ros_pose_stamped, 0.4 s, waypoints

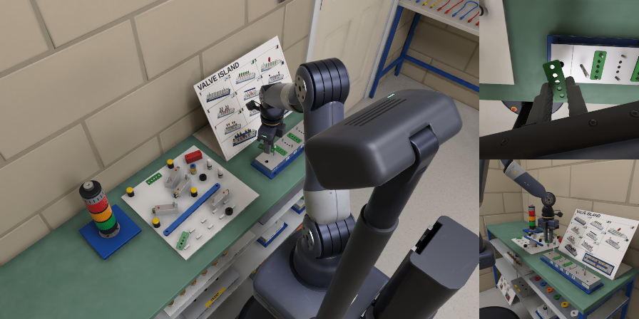R 427 -195 922, 0 0 -100, 35 -94 0, 21. Base. Camera -132 506 1904, 46 -46 -76, -71 -71 0
pose: {position: {x: 0.4269, y: -0.1950, z: 0.9219}, orientation: {x: 0.984, y: 0.178, z: 0.000, w: 0.002}}
gripper: {position: 0.0212}
base: {forward: 0.0000, left: 0.0000, turn_left: 0.000}

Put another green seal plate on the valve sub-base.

pose: {position: {x: 0.4282, y: -0.2954, z: 0.8961}, orientation: {x: 0.999, y: 0.038, z: 0.000, w: 0.005}}
gripper: {position: 0.0000}
base: {forward: 0.0000, left: -0.0001, turn_left: 0.000}
